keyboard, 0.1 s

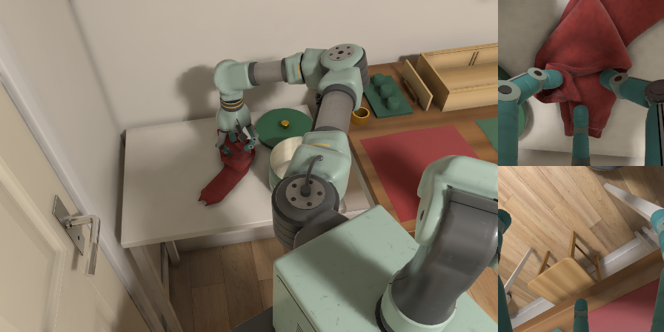R 435 730 400, 0 100 0, -50 0 87, 142, tips 0 -82 147, 71 41 147, -71 41 147. L -71 854 821, 0 100 0, -68 0 -73, 44, tips 0 30 146, 26 -15 146, -26 -15 147. Base. Camera 884, -3 75 66, 100 4 0

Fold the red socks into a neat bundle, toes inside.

L> r6 s1 q1
